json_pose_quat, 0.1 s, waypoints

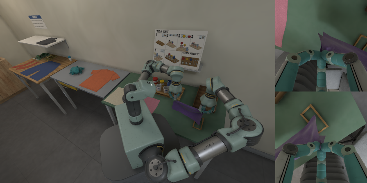R 492 35 186, 0 0 -100, -47 -88 0, 0, tips 0 -10 143, 5 4 142, -5 4 141. L 375 221 188, 0 0 -100, 100 2 0, 0, tips 0 8 143, 6 -4 142, -4 -1 140. Base. Camera -19 -362 892, 15 74 -66, 94 -30 -13
{"right": {"position": [0.492, 0.035, 0.186], "rotation": [0.001, -0.970, 0.243, -0.001], "gripper": 0.000, "thumb": [0.000, -0.010, 0.143], "index": [0.005, 0.004, 0.142], "middle": [-0.005, 0.004, 0.141]}, "left": {"position": [0.375, 0.221, 0.188], "rotation": [0.001, -0.698, -0.716, 0.001], "gripper": 0.000, "thumb": [0.000, 0.008, 0.143], "index": [0.006, -0.004, 0.142], "middle": [-0.004, -0.001, 0.140]}, "base": [0.000, 0.000, 0.000]}

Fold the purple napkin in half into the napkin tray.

{"right": {"rotation": [-0.001, -0.970, 0.243, -0.002], "gripper": 0.024, "thumb": [0.000, 0.013, 0.127], "index": [-0.021, -0.012, 0.117], "middle": [0.021, -0.012, 0.118]}, "left": {"rotation": [0.007, -0.698, -0.716, 0.002], "gripper": 0.026, "thumb": [0.000, -0.015, 0.127], "index": [-0.021, 0.013, 0.117], "middle": [0.020, 0.012, 0.118]}, "base": [0.000, 0.000, 0.002]}
